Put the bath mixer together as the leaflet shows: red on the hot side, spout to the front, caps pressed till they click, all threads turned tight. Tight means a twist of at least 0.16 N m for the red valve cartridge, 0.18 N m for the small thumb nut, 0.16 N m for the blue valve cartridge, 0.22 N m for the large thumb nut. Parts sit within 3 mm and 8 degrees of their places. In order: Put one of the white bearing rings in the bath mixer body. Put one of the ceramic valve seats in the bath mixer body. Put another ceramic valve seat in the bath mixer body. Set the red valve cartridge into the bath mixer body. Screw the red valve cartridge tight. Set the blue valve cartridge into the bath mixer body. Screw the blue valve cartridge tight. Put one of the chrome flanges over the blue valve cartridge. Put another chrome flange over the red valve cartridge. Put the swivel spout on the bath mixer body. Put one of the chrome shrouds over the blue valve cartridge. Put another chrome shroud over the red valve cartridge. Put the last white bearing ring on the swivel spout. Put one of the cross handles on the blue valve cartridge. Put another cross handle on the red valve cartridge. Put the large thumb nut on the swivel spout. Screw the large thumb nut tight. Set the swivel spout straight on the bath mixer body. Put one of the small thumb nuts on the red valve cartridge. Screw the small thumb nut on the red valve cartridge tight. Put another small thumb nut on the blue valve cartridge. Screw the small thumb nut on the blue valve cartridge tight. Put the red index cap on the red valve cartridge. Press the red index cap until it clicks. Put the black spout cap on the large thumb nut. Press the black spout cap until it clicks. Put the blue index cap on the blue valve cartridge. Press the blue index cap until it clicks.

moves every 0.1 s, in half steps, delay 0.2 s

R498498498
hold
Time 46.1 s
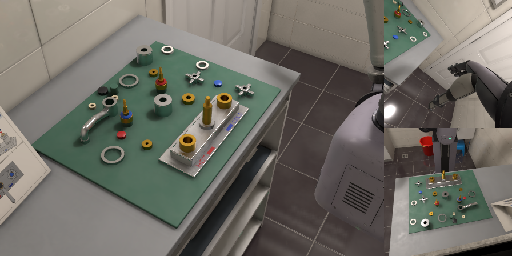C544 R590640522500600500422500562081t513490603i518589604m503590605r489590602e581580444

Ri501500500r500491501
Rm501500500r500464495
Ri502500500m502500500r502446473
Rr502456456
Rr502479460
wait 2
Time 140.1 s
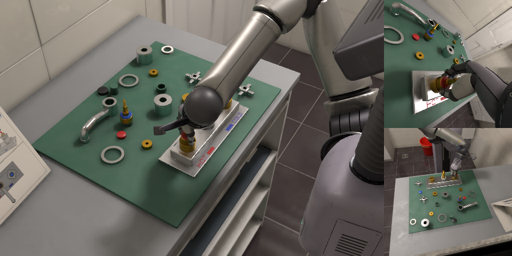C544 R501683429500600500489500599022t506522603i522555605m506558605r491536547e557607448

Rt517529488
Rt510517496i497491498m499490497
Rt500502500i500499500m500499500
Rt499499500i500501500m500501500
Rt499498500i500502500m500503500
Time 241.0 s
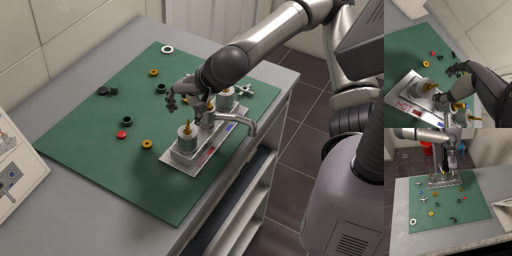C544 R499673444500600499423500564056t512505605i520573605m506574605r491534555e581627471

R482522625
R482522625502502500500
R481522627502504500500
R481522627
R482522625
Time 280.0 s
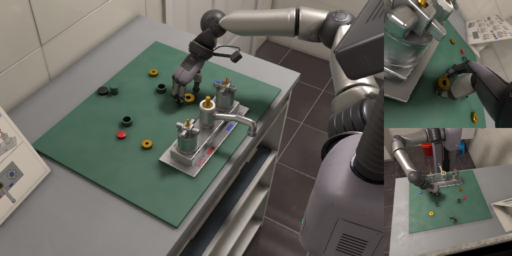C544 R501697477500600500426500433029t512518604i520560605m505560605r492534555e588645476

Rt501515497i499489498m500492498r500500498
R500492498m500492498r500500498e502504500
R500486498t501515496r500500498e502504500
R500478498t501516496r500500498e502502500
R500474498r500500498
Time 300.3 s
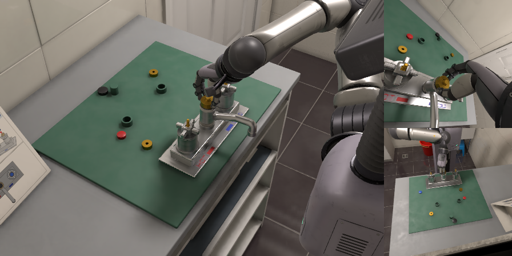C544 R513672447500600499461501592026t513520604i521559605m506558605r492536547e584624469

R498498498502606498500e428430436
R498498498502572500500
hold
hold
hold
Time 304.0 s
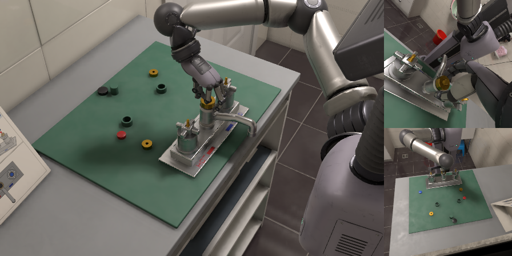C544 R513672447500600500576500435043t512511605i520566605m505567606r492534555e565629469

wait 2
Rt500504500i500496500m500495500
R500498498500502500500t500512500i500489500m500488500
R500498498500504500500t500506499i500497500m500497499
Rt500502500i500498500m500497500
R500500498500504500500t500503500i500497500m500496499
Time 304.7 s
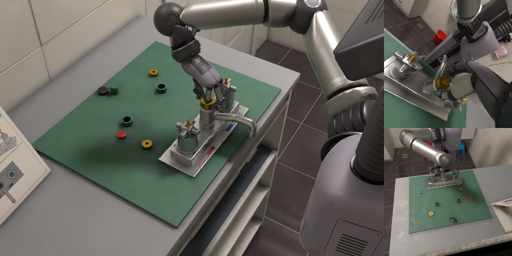C544 R513672447501600500575500434030t512518605i520560606m506561606r492534555e565629469

Rt501511498i499493499m500492498r500500498
R501498496502504500500t502518496i499490498m499489497
R500498498502506500500r500500497
R500498498500514500500t502518495i499491498
R500498498500528502500m500490497r500500498
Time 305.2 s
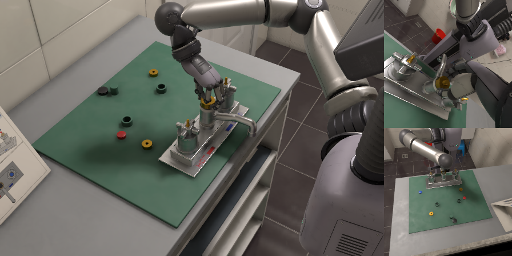C544 R513672447500600501573500431027t512519605i520559605m505559605r492534553e565629469

R500498498500562502500t502518495r500500498e539514517
R500498498502594502500i498491498r500500498
R500498498500618500500t502519495i498490498r500500498
R500498500500626500500r500500498
R498498500500628500500t502520494i499490497m500489496r500501498
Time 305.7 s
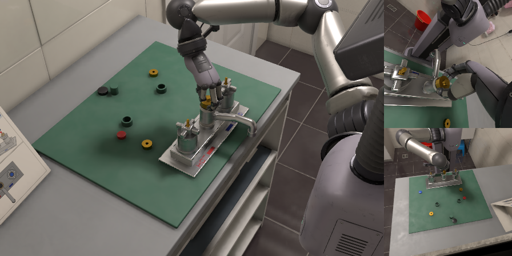C544 R513672447500600501533501405027t512520604i520559605m505559606r492534550e575632472

R500500500500628502500
R500500500500628502500
R500498498500628502500r500501499
R500498498500628502500
R498498498500628502500
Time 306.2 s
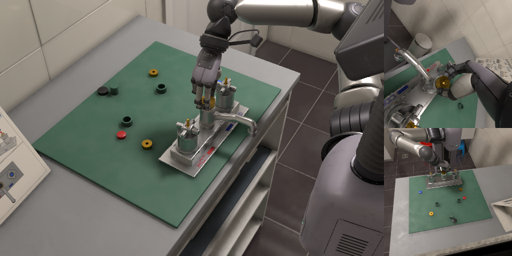C544 R513672447501600501441501419026t512520604i521559605m505559606r492535548e596641475

R500498498500628502500
R500498498500630500500e510520500
R500498500500630500500
R500498500500630500500
R500498498502628502500
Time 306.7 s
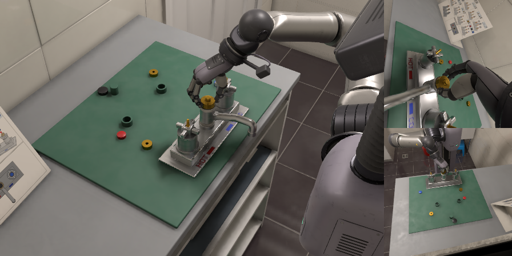C544 R513672447501600500401501511026t512520604i521559605m505559606r492536547e602648475

R500498498502628502500
R500498498502630502500
R500498498500630500500
R500498500500630500500
R500498500502628500500
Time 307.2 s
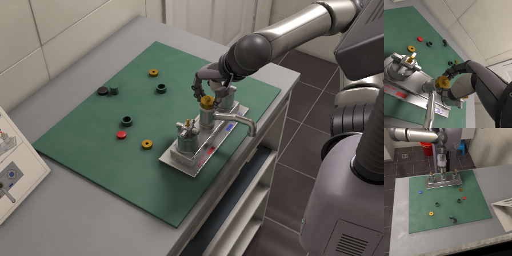C544 R513673447500600500444500583026t512520604i521559605m505559605r492536547e588628471

R500498498502620500500
R500498498502606500500e429436441
R500498498502572502500
hold
hold
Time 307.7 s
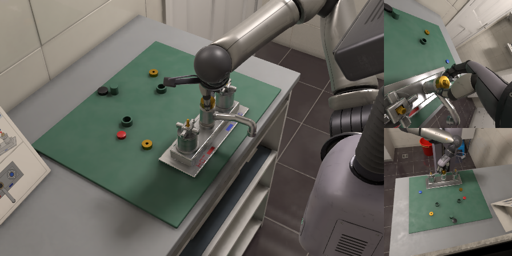C544 R513673447500600501527499596026t512519604i521558605m505558605r492536547e571612459

R500498498500502500500
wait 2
R500498498500498500500t503515496i498493498m500492497
R500498498500496500500t501505499i499498499m500497499
R500498498500486500500t500499500i500501500m500501500
R500498498500472500500t500498500i500502500m500502500
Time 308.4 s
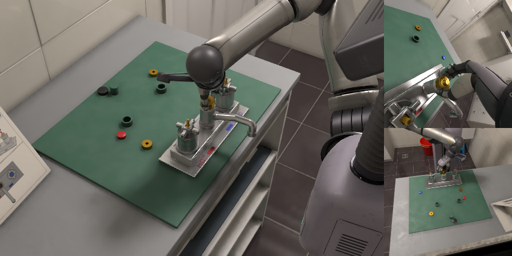C544 R513673447500600500528500596027t512519604i520558605m505558605r492536547e570611459

R500498498500438500500t500497500i500503500m500503500
R500498498500406500500t500496500i500504500m500504500
R500498498500382500500t500494500i500506500m500507500r500499503e592560554
R500498498500372500500r500499504e597600567
R500500498500370500500t500498500m500503500r500499505e597634569
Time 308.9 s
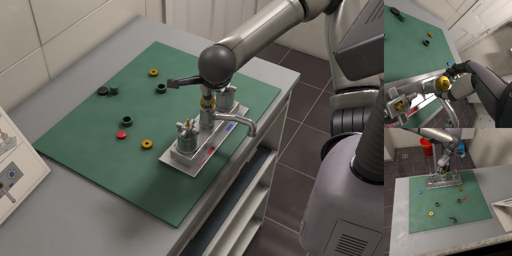C544 R513672447500600500479500598037t512514604i520563605m505564606r492535548e581616464

R500500498500370500500r500499505
R500500500502372500500t501500500
R500498500502372500500
R498498500502372500500r500500501
R498498500500370500500r500500501
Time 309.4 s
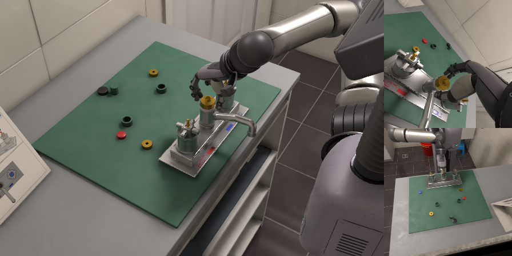C544 R513673447501600500412501547043t512511604i520566605m505567606r492534554e599642474

R498500500500370500500
R498500500500370500500
R498500500500370502500
R498498498500370502500
R498498498500370502500
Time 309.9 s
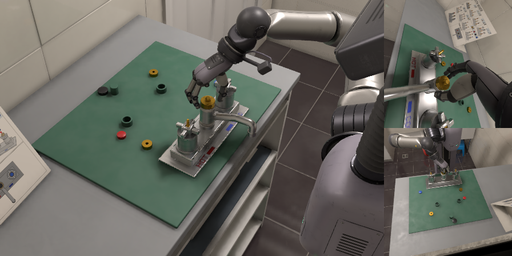C544 R513673447501600500416501446043t513511604i520566605m505567606r492534555e601646475

R498498498500370500500e415444497
R498498498500370500500
R499498496500370500500
R499498496498370500500
R499498496498372500500
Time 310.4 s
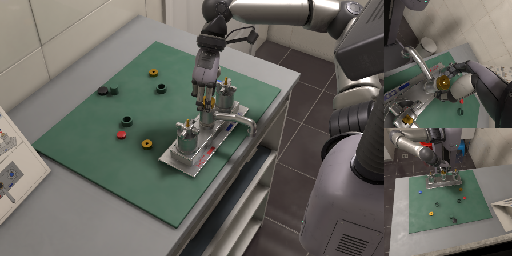C544 R513673447500600501497501400043t513511604i520566605m505567606r492534555e583635474

R499498496500380500500
R499500496500394500500
R500500498500428500500
R500498498
hold
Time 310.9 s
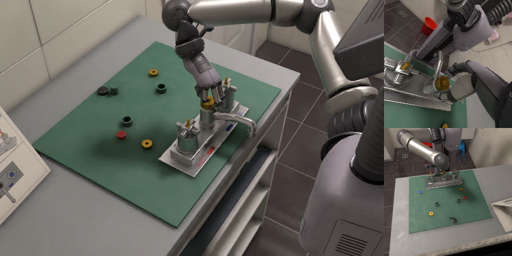C544 R512673447500600500573500431043t513511604i520566605m505567606r492534555e566630469

R500498498
hold
Rt500504500i500496501m500495500
Rt500512500i500488501m500488500
Rt500512500m500488500
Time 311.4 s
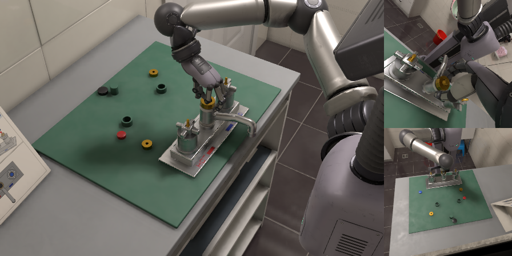C544 R512672447500600500576500435042t513512604i520566605m505566606r492534555e565629469

R500498498500502500500t500510500i499493500m500494500
R500500498500504500500t500505499i499494498m500496498
Rt502520494i498488496m499489495r500500498
R498500498502504500500t503532486i497481493m499483492
R498498498502504500500t504536484i497480493m499482492r500500497
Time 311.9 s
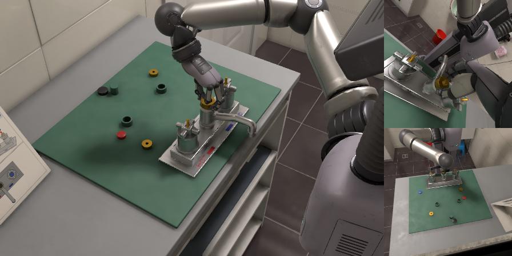C544 R513673447500600500575500433026t513519605i520558606m505558605r492534555e565629469

R498498498500506500500t504536484i497478493m500481492
R498498498500514500500i497478492r500500498
R500498498500528500500r500500498
R500498498500562500500t504533486i496480493m499482493r500500498e539514517
R500498498500596500500t505531488i496482494m498483494r500500498
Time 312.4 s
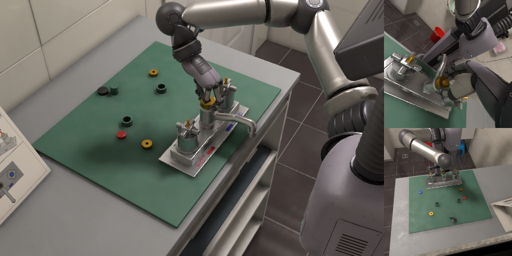C544 R513673447500600500566500425025t511520604i522557606m506558605r492534551e566630469

R500498498500620500500t505529489i496483494m498484494r500500498
R498498498500628500500t505527490i496484495m499485494r500500498
R498498500500630502500t505525491i497485495m500487495r500501498
R498498500500630502500t505524492
R500498500500632502500t504524492
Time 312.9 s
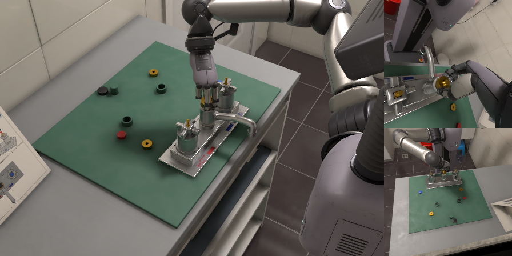C544 R513673447500600501484501401025t513520604i521557606m505558605r492534548e584635474

R500498500500632500500t503525491r500501499
R500498500500630500500
R500498498500630500500
R500498498502630500500
R500498500502632502500e508516500
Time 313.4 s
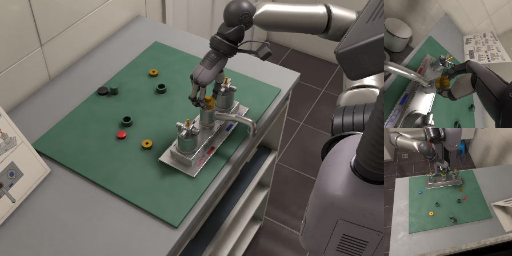C544 R513673447501600500409501458025t512520604i521557606m505558606r492535547e601646475

R500498500502632502500t504526491i497484495m500486495r500501500
R500498500500632502500
R500498498500632500500
R500498498500632500500e424394485
R500498498502632500500
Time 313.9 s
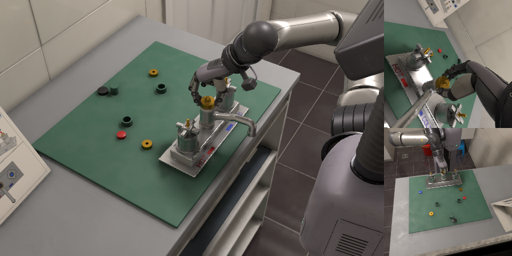C544 R513673447501600500415501552025t512520604i521557606m505558606r492536547e599641474

R500498498502630500500
R502498498502624500500
R502498498502610500500
R502498498502574500500t508526491
R504498499500538500500
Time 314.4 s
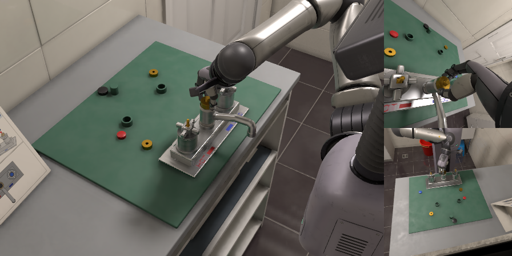C544 R512673447500600500481500598025t508520604i521556606m505558606r492536547e579620467

R504498499t512525492i496486495
Rt513524492m499486494
Rt514524493i496487496m499487495
R505498497500504500500t514524492
R505498497500520500500t514525492i497486496
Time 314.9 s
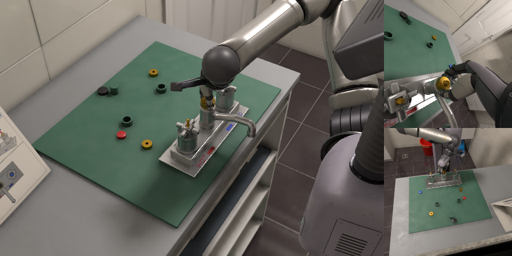C544 R512673447500600501497499600025t508519604i521556606m505558606r492536547e575617465

R505498497500536500500e480478479
R503498497498548500500e475468468
R503498497498550500500e475464464
R503498497498538500500t515524492
hold
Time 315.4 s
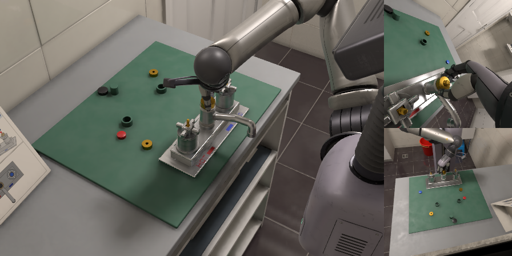C544 R512673447500600501520499598025t508519604i522556606m505559606r492536547e571613460

R505498497
Rt515523493i496486495m499488495
hold
Rt511517496i497489497m500491497
Rt504506499i499496499m500497499
Rt500499500i501501500m500501500
Rt500498500i500502500m500502500
